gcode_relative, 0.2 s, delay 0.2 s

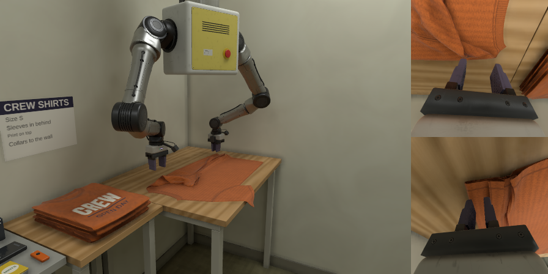R 287 -377 834, 0 0 -100, -98 -22 0, 20. L 104 180 889, 0 -1 -100, -18 98 -1, 50. Base. Camera -979 863 1302, 72 -66 -21, -67 -74 1

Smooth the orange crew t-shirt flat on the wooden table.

T1 G91 G1 X0.2 Y-0.1 Z-9.4
